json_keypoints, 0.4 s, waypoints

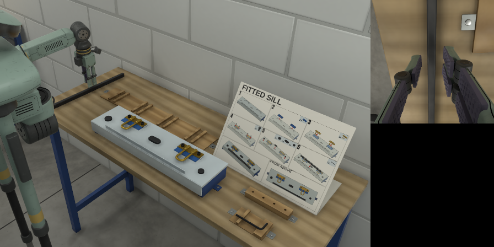R 613 340 60, 4 4 -100, 9 -100 -3, 30. Base. Camera -132 -1146 976, 54 60 -59, 74 -67 1
{"arm": {"points": [607.8, 335.9, 179.6, 610.8, 365.3, 60.7, 615.4, 315.5, 59.0]}, "base": [0.0, 0.0, 0.000]}

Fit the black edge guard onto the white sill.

{"arm": {"points": [618.0, 344.8, 150.2, 617.0, 354.2, 30.2, 618.8, 334.3, 30.3]}, "base": [-0.1, 0.1, 0.000]}
